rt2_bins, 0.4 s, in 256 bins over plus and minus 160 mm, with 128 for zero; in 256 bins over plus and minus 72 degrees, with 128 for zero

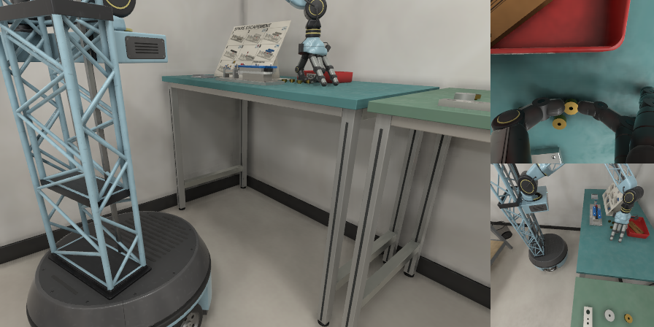R 695 -399 854, 0 0 -100, -48 -88 0, 19, tips 0 -24 157, 30 120 161, 0 18 159, -30 118 162. Base. Camera -510 -825 951, 80 49 -35, 53 -85 1

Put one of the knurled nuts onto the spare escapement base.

0 128 128 139 128 127 128 250 128 129 128 128 121 133 128 128 128 128 123 131 128 128 128
